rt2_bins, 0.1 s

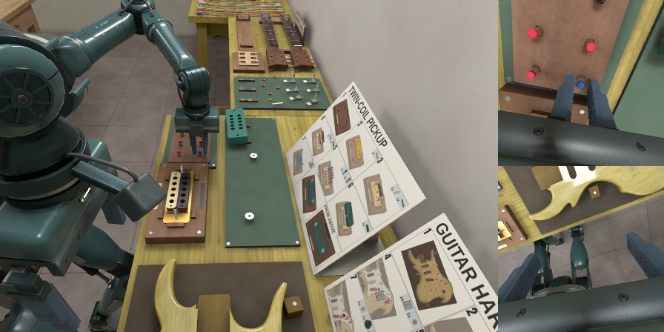R 364 -220 1163, 0 0 -100, 0 -100 0, 110. L 367 288 894, 0 0 -100, 99 12 0, 18. Base. Camera 525 -386 1471, -2 73 -68, 100 7 5

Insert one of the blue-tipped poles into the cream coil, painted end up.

0 128 128 128 128 128 128 0 128 128 128 129 130 128 255 128 128 128
